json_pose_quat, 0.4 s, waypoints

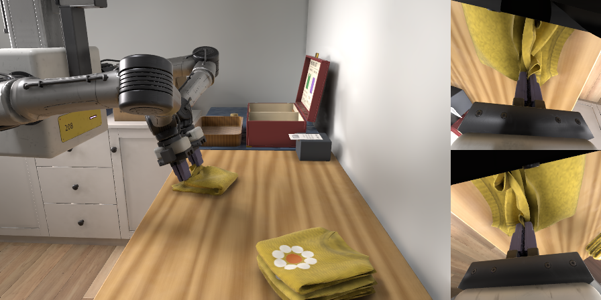R 385 8 48, 36 -5 -93, 92 -12 37, 3. L 395 120 50, 36 -5 -93, -92 12 -37, 3. Base. Camera 681 -900 427, -18 94 -31, 98 18 -1
{"right": {"position": [0.385, 0.008, 0.048], "rotation": [0.141, 0.739, 0.648, 0.123], "gripper": 0.003}, "left": {"position": [0.395, 0.120, 0.050], "rotation": [0.123, -0.647, 0.739, -0.141], "gripper": 0.003}, "base": [0.000, 0.000, 0.000]}

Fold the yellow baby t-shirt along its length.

{"right": {"position": [0.383, 0.008, 0.039], "rotation": [0.144, 0.738, 0.647, 0.126], "gripper": 0.000}, "left": {"position": [0.393, 0.121, 0.042], "rotation": [0.126, -0.646, 0.739, -0.144], "gripper": 0.000}}
